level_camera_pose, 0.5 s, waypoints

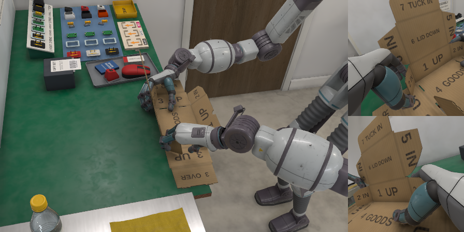R 1 910 1040, 9 48 -87, -91 -31 -27, 61, tips 33 19 153, 30 100 155, 6 100 155. L 74 868 804, -21 92 34, 97 25 -6, 56, tips 22 -20 153, 29 -97 155, 6 -96 154. Base. Camera 1731, 4 68 74, 100 -6 0
R500728510509548413409469473061t500500500i500500500m500500500 L518717451479592534597525494056t500500500i500500500m500500500 B500500500

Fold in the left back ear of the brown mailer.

R500729510508549413409468473065t489496500i501499500 L516718466467594507594533495056i501502499
